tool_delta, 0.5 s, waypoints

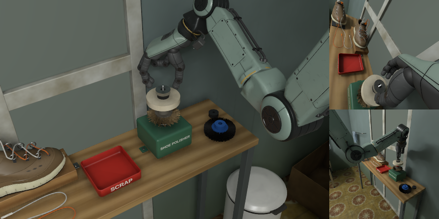R -16 600 908, 1 100 0, -97 1 24, 56, tips 20 19 149, 31 94 150, 8 94 150, -13 49 79. Camera 827, -1 61 79, 100 2 0

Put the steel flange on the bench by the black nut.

R499500521499500500500i500500500r500500500
